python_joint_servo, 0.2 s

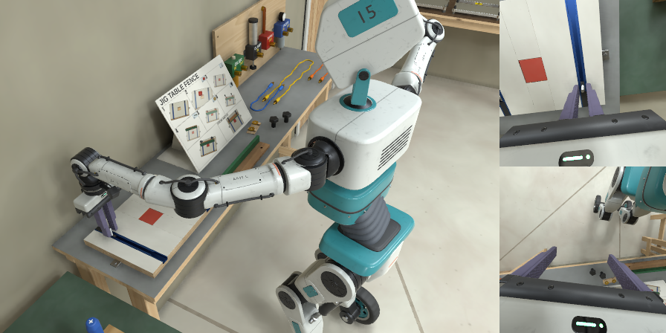R joints 155 67 -114 110 126 -116 46, 310 -340 292, -1 0 -100, 0 100 0, 128. L joints 87 65 -81 47 85 -95 -2, 474 623 45, -1 -1 -100, -28 96 0, 18. Torso joints 328. Base. Camera -398 930 965, 53 -56 -63, -72 -69 0
right.servo_j([2.701, 1.178, -1.994, 1.928, 2.205, -2.017, 0.805])
right.gripper.move(0.128)
left.servo_j([1.511, 1.134, -1.406, 0.824, 1.481, -1.650, -0.030])
left.gripper.move(0.018)
torso.move(0.328)
base.move(0.000, 0.000, 0.000)

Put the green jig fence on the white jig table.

right.servo_j([2.701, 1.179, -1.994, 1.928, 2.204, -2.017, 0.805])
left.servo_j([1.553, 1.154, -1.388, 0.872, 1.457, -1.682, -0.013])
left.gripper.move(0.050)
